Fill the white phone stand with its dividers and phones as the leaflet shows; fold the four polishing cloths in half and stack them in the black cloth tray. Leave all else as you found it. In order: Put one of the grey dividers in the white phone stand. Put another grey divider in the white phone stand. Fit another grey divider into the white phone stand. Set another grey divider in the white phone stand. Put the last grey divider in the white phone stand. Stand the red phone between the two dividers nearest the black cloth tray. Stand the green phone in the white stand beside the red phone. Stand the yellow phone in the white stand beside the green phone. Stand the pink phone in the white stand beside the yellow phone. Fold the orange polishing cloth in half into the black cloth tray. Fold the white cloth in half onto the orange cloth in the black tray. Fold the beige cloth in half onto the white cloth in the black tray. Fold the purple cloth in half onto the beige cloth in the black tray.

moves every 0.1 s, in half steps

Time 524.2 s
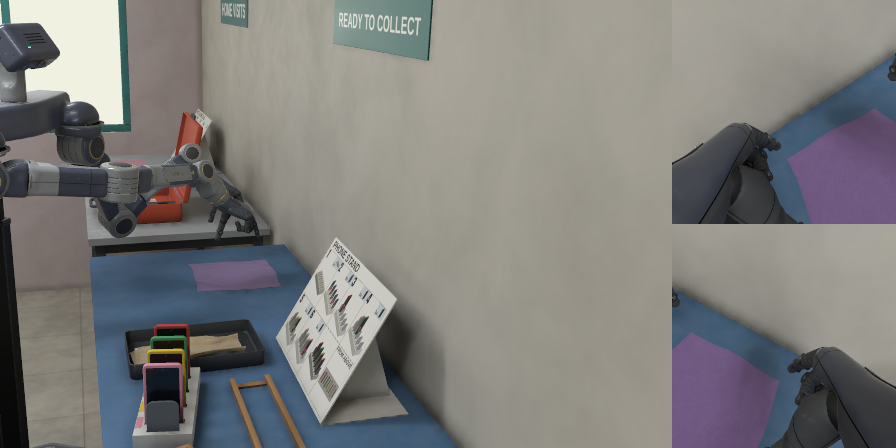C516 R435665776496599517597500526072t515488623i515606623m506544574r490541566l479539560e372607692 L423666824505599484403501475071t515512623i515396624m506456574r490459566l479461560e340662800

hold
hold
hold
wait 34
Le521506481
Le536510465
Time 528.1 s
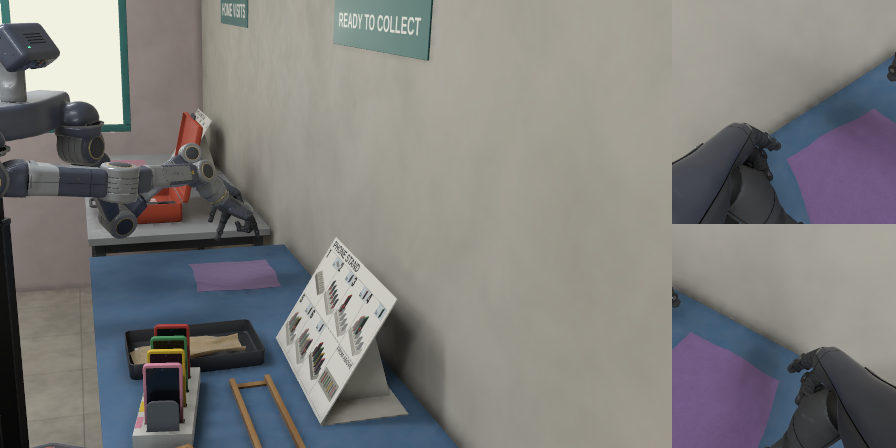C516 R435665776496599517597499526072t515488623i515606623m506544574r490541566l479539560e373607692 L423665824505599484403501474071t515512623i515396624m506456574r490459566l479461560e342663798

L497498497e539510462
Le538508465
Le538504465
Le537502466
Le537500466
